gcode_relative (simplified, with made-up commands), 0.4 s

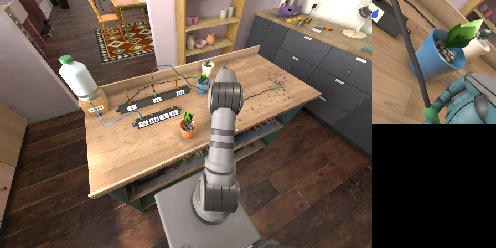R 540 -304 57, -9 1 -100, 93 -35 -9, 3, tips 15 27 90, 16 48 92, 6 38 53. Base. Head -25 52. Camera 8 126 632, 56 -26 -79, -42 -91 0

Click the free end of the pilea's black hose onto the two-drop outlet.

G91 G1 X3.4 Y57.1 Z3.9 A14.6 B-5.3 C2.2 S0.0
M100 (thumb) 0.5 1.0 -1.0
M100 (index) 0.2 -1.0 -1.0
